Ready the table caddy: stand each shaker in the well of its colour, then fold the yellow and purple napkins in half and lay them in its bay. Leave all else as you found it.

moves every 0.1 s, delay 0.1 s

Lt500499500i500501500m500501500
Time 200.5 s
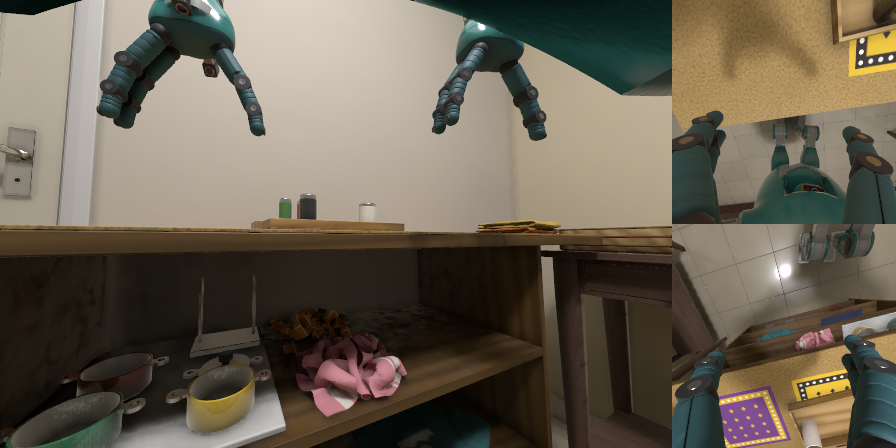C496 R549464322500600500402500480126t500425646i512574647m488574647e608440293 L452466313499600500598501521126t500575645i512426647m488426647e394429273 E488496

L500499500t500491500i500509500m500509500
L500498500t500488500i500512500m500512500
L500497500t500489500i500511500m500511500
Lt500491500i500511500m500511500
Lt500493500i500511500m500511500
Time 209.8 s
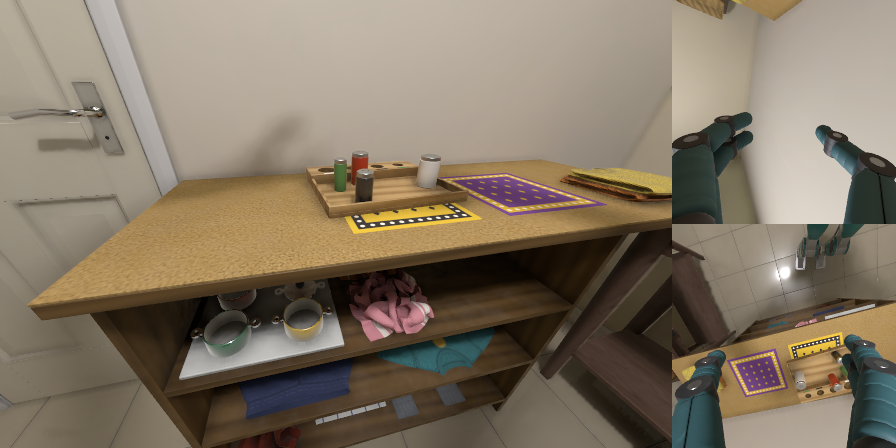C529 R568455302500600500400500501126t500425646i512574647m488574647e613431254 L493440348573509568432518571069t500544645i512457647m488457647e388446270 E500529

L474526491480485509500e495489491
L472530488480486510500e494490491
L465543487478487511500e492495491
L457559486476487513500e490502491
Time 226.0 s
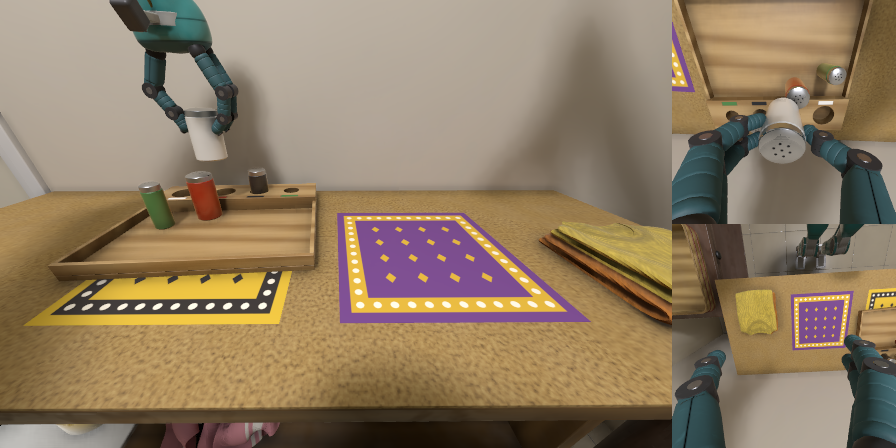C529 R568456302500600500400500501126t500425646i512574647m488574647e613431254 L441508344499599513400499499038t500528645i512473646m488471647e396452278 E500529

L455502521e493501495
L459507520501500500500e496505498
L471521514
L484532508
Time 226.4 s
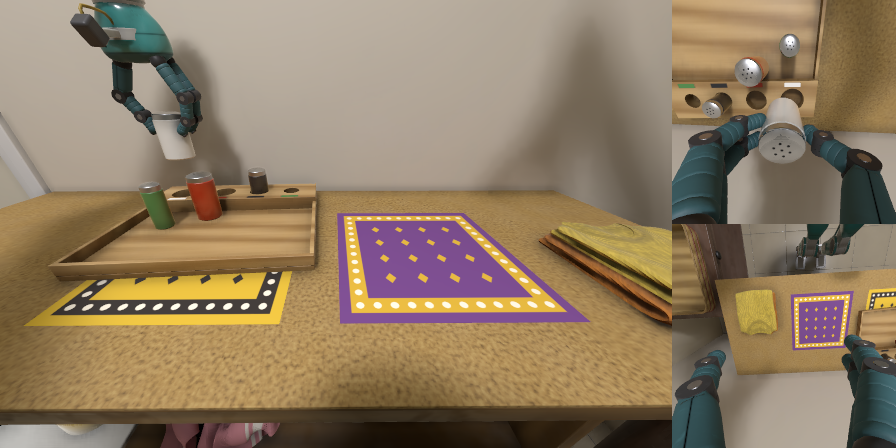C529 R568456302500600500400500501126t500425646i512574647m488574647e613431254 L422511353499599514400499499038t500528645i512473646m488471647e393454276 E500529

L494533503
L499524501
L501512500
L501504499
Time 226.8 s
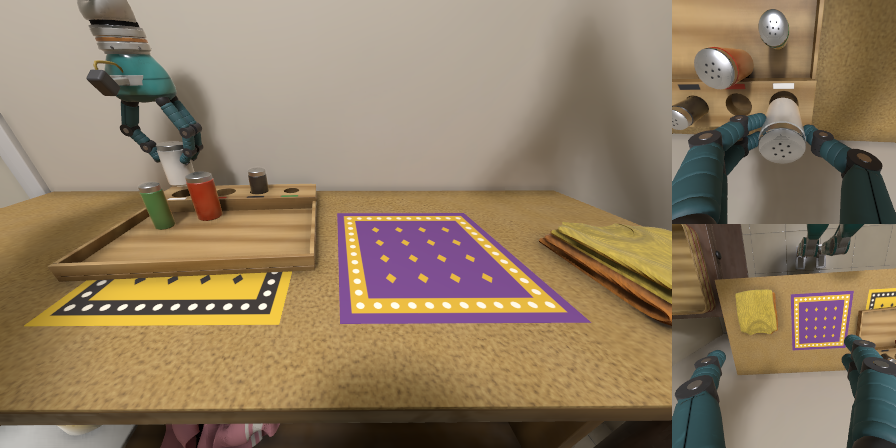C529 R568456302500600500400500501126t500425646i512574647m488574647e613431254 L420523354499599514400499500038t500528645i512473646m488471647e393460277 E500529

hold
L500500500
hold
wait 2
L499506500
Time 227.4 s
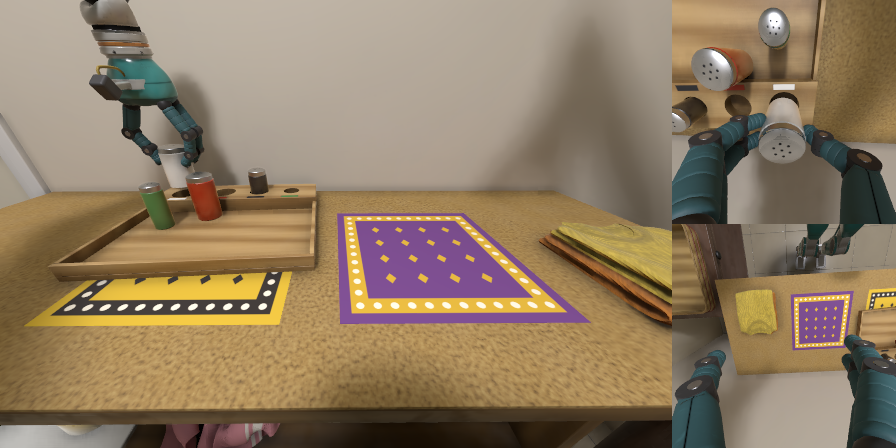C529 R568456302500600500400500501126t500425646i512574647m488574647e613431254 L420524354499599514400499499038t500528645i512473646m488471647e393461277 E500529

L499513500499500499500
L499517500
L499516500
L500516500
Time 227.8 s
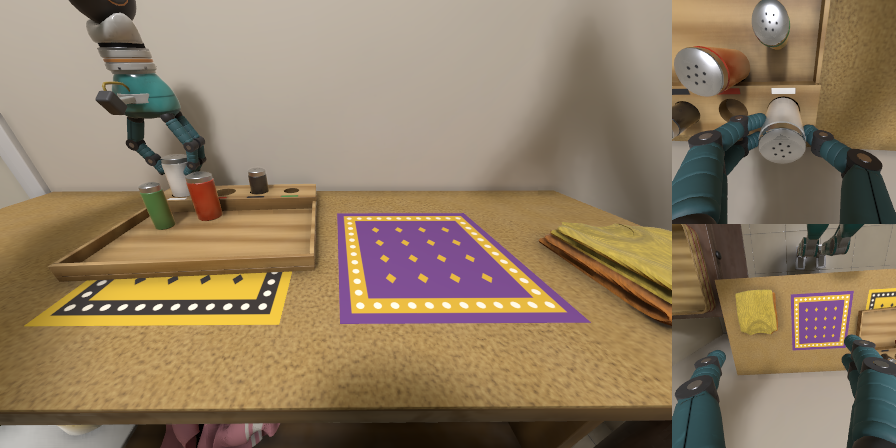C529 R568456302500600500400500501126t500425646i512574647m488574647e613431254 L420529354500599513400500500038t500528645i512473646m488471647e393463277 E500529

L500514500
L500507500
hold
hold
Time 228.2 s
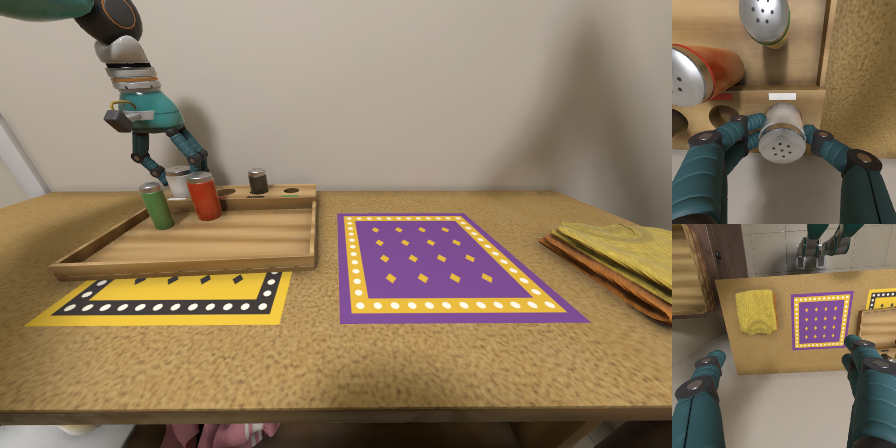C529 R568456302500600500400500501126t500425646i512574647m488574647e613431254 L420534354500599513400500500038t500528645i512473646m488471647e393466277 E500529

L500501500t500481494i500515496m500517496
L500502500t500493499i500505499m500506499
L500501500t500501500i500499500m500499500
L500499499t500502500i500498500m500498500
L500490499t500503500i500497500m500497500e500491500
L501479499500501500500t500504500i500496500m500496500
L505472497500504500500t500511500i500489500m500489500
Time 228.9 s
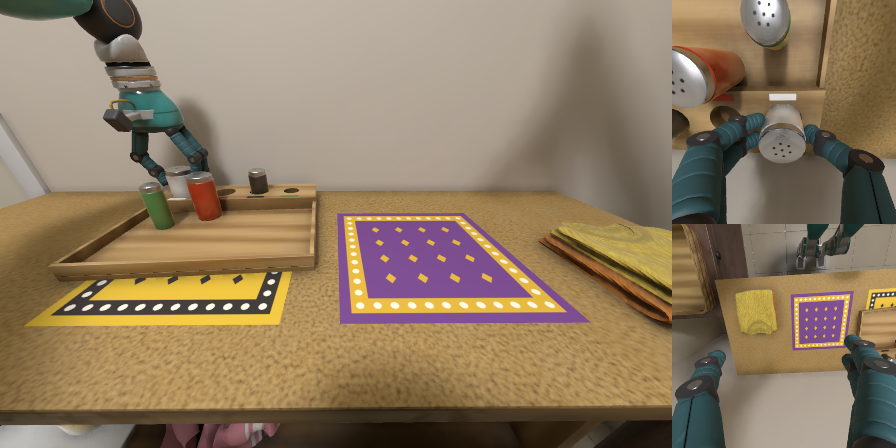C529 R568456302500600500400500501126t500425646i512574647m488574647e613431254 L420533353499599513400499500043t500531645i512471647m488469647e393465277 E500529

L509474492500508501500m500491500
L514481489500513501500i500492500
L518490486500516500500i500496500
L520496484500517500500
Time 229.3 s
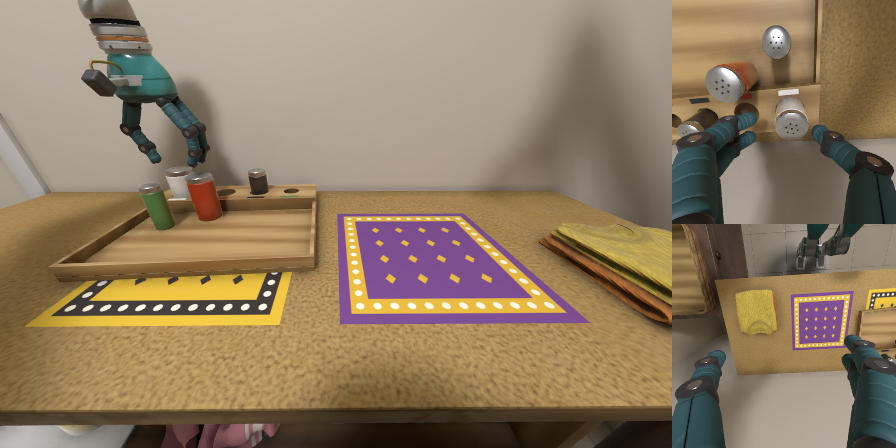C529 R568456302500600500400500501126t500425646i512574647m488574647e613431254 L423522351500599513401499511062t500540645i512461647m488460647e391460276 E500529

L519496484500517500500
L519496485499517500500
L519497485499516500500
L515497488500513500500
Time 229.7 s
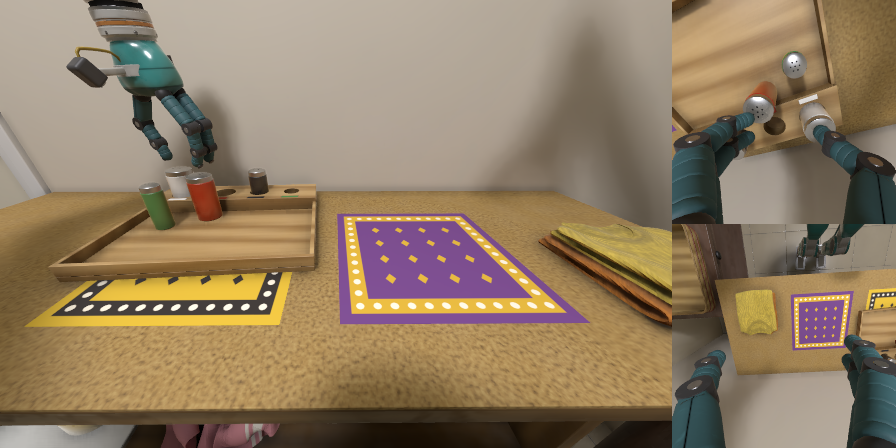C529 R568456302500600500400500501126t500425646i512574647m488574647e613431254 L432520344503599513407499536064t500541645i512460647m488459647e389459274 E500529

L510498491500509500500
L505499496500505500500
L502500499e501496501
hold
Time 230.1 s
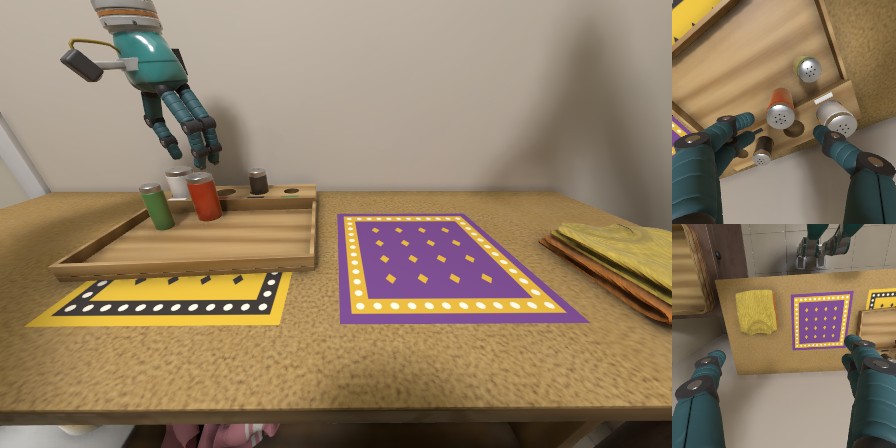C529 R568456302500600500400500501126t500425646i512574647m488574647e613431254 L437519340505599512413498549064t500541645i512460647m488459647e389458274 E500529

hold
hold
hold
hold
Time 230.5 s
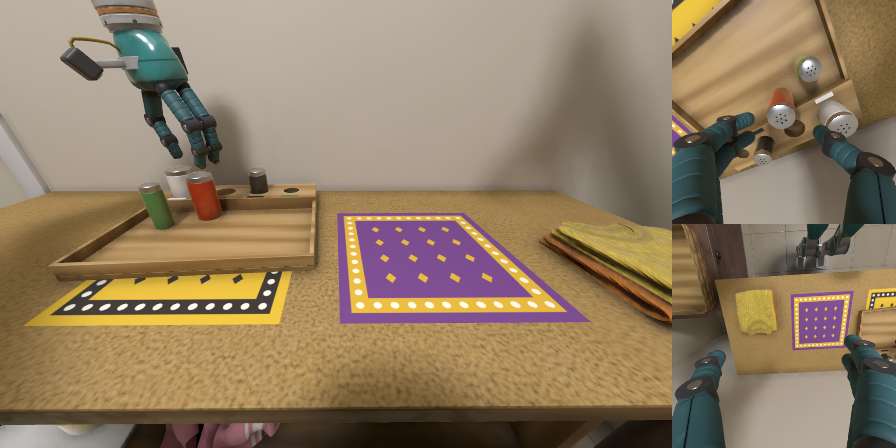C529 R568456302500600500400500501126t500425646i512574647m488574647e613431254 L437519340505599512413498549064t500541645i512460647m488459647e389457274 E500529

L500508500t500496500i500504500m500504500
L500516500t500495500i500505500m500505500
L500523499t500495500i500505500
L501525499t500495500i500505500m500505500
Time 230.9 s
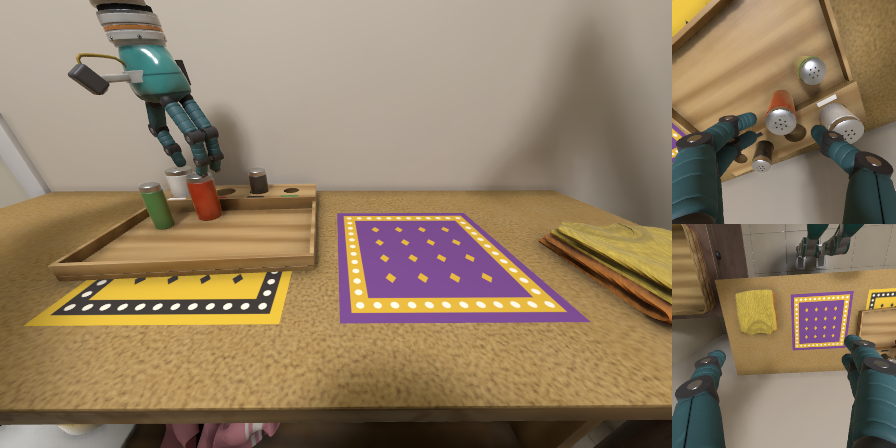C529 R568456302500600500400500501126t500425646i512574647m488574647e613431254 L437523340505599512413498549058t500538645i512463647m488463647e389459274 E500529

L500522500t500495500i500505500m500505500
L500516500t500495500i500505500m500505500
L500509500t500495500i500505500m500506500
Lt500495500i500505500m500506500
